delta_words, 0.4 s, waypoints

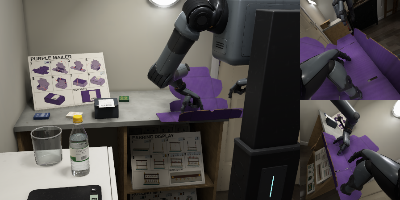R 463 497 1495, -15 98 13, -80 -20 56, 49, tips 16 2 123, 28 91 125, 6 44 75, -13 40 67. L 239 593 1537, 5 98 -19, -96 0 -28, 68, tips 17 12 121, 28 -100 125, 6 -44 75, -13 -40 67. Base. Camera 1457, 1 33 95, 100 -2 0

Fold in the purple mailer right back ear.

R right 38 down 2 away 26 tipnear 1 ccw 1 tipright 2 open 18t501486499i501513500m500500500r500500500 L left 4 down 12 near 2 cw 1 close 15t495495501i499509502m500500500r500500500
